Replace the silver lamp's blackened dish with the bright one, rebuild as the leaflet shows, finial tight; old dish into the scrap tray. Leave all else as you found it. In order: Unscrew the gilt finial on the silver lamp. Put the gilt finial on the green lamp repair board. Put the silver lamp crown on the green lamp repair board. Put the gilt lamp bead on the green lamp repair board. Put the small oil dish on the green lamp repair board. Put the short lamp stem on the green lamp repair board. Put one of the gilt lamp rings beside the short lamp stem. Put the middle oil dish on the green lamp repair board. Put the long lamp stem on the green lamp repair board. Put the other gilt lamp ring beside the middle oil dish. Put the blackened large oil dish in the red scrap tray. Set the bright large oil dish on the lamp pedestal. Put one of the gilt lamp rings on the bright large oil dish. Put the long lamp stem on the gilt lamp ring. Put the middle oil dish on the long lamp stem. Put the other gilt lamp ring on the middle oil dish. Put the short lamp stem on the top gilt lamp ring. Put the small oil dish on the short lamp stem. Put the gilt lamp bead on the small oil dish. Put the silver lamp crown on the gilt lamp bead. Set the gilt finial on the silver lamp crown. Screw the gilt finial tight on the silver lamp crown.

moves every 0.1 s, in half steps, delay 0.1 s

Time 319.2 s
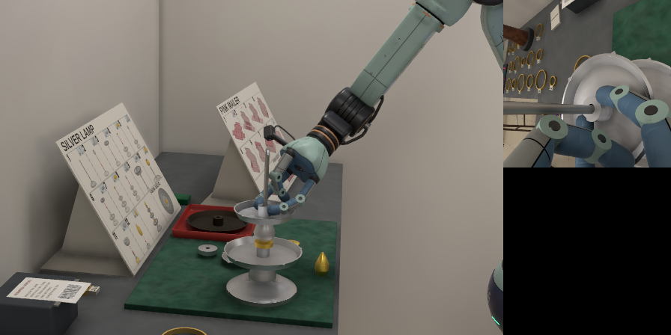C515 R511602563437557448542582539028t500528603i518508650m483507649e606500590

R500500500
hold
Ri504503500m494504500
Ri507504500m493504500
Ri507504500m494503499
Rm495503500
Ri501501499m499502499
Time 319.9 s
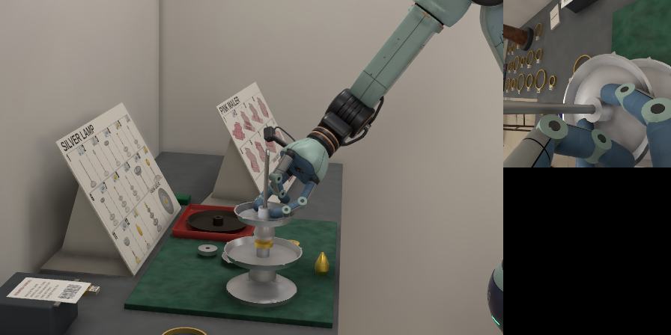C515 R511602563437557448542582539036t500528603i523511650m478511649e606500590

Ri499501498
Ri498500498m501501499
hold
hold
hold
R510486507
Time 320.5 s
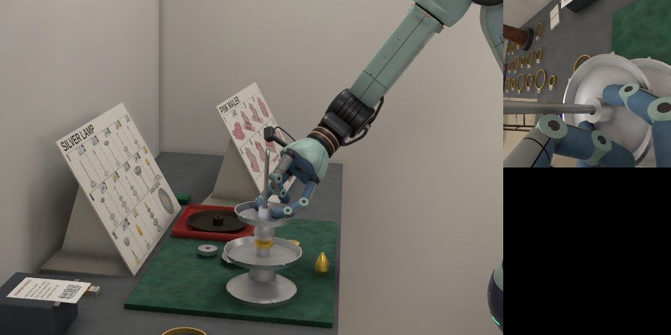C515 R511602563437557448542582539037t500528602i522512648m477512648e606500590

R518470516
R528464530
R533470544m500500499
R536494563497500500500i500501499m500501499
R538520577496498502500
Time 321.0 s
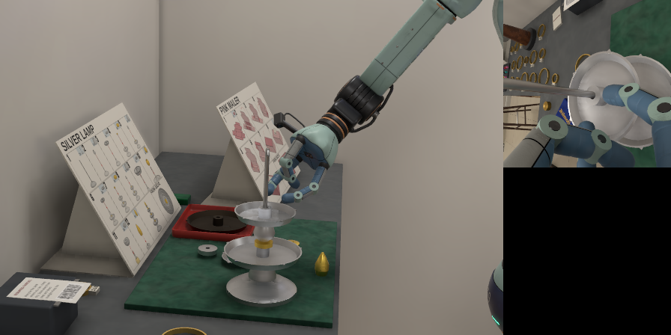C515 R516596570437557448542582539037t500528602i522512648m477512648e614496591

R536542583496498502500
R533558584495500504500i501501500
R529568578495500504500
R526574573496500502500
R518576563496500502500
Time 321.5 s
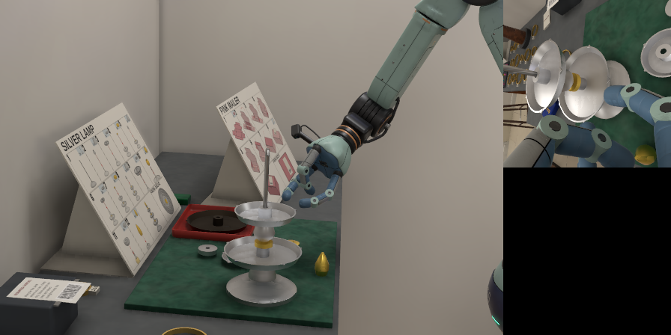C515 R526607591435553445539585535038t500528602i523513647m477513647e607501602

R515574551496500502500
R511562533
R505548516
R504526505500500500500
R502508501
